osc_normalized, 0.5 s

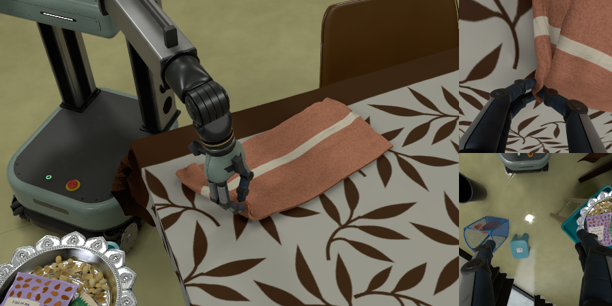R 666 72 993, 0 0 -100, 0 100 0, 126, tips 0 -75 146, 12 74 147, -12 74 147. L 467 766 808, 1 19 -98, -95 29 5, 0, tips 0 11 146, 12 -6 148, -12 -4 147. Camera 1093 1054 1673, -62 -30 -72, -39 92 -4

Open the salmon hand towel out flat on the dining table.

[0.000, 0.000, 0.000, 0.000, 0.000, 0.000, -1.00, 0.000, 0.000, 0.000, 0.000, 0.000, 0.000, 0.000, 0.000, 0.000, 0.145, -0.026, -0.120, 0.127, 0.136, -0.327, 1.00, 0.000, 0.000, 0.000, 0.000, 0.000, 0.000, 0.000, 0.000, 0.000]
